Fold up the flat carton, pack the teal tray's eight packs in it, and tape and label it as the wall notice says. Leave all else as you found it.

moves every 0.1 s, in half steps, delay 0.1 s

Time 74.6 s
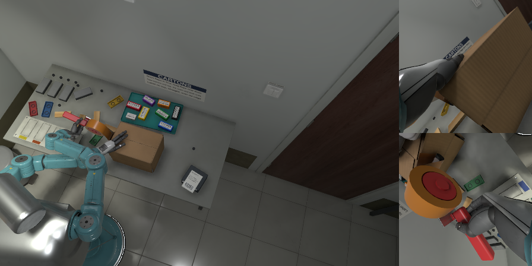C566 R361883433533506594501600494015t518533623i519566626m504561626e401845357 L410907404533589532440546435030t555396574i527356597m504346601e307867362

R499480498509498526500 Lm499504504
R497462497509498519500t490522490i500475490 Lt501501501i500504504m500505505
R499434496510498521500i500477491 Lt501501501m500504504
R505414493511498528500 Lm500505505
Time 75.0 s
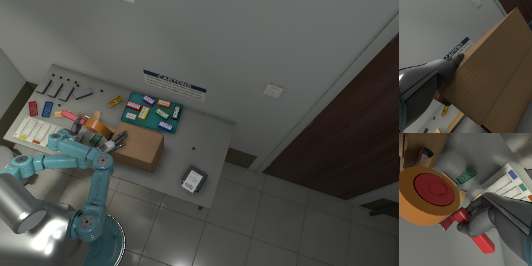C566 R360877432531505595481598501015t515533623i521565626m505562626e409846357 L410907403532589533440546435029t556396574i526357597m504346602e307867362

R516402494511498531500
R526398493511500531500i498479492m500489495
R532398494511500531500i497481493
R533398493509500529500
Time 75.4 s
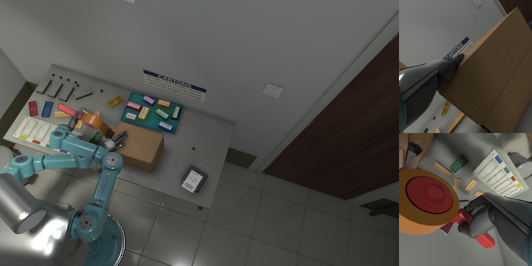C566 R364856430529504595458590509016t513532623i524563625m505563626e420841357 L410907403532589533440546435030t556396574i527357597m504346601e307867362

R538400491508500528500
R542404490508502525500 Lt500501501
R555420487507502520500t494523491i498480492 Li500504505m500505506
R567436482505500515500
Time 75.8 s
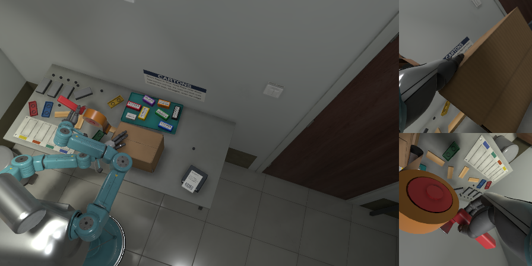C566 R372836428529504596441579515016t512532623i522563626m504563626e431836356 L410907404532589533440546435029t555396574i527357597m504346601e307867362

R584462478502500509500 Lt500500501
R596484473 Lt502501501
R603498469t496524491 Lt500500501i500504504
R604502471499500496500 Lt500501501
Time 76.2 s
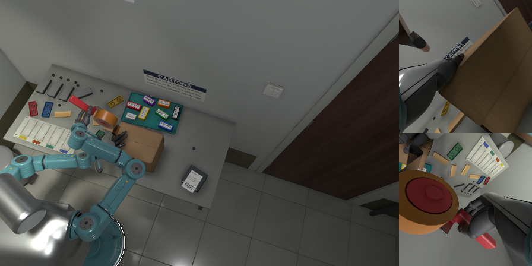C566 R390829422529504596436575516016t512532623i522563625m504563626e446835349 L410907403532589533440546435029t556396574i526356597m504346602e307867362

R604506471 Lt500501501
R603504472 Lt501501501
R603504472 Lt499500501m502505506
R604504471497500497500 Lt498500501
